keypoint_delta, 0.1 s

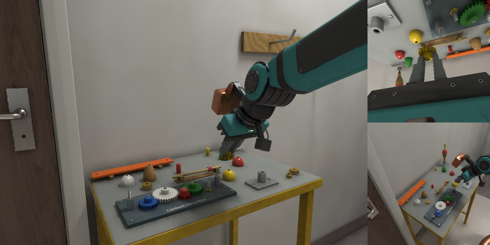R 114 185 614, -27 77 57, -90 1 -44, 18. Camera 289, 0 17 98, 100 2 0

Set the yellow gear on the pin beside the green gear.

R461515466474501489507500502
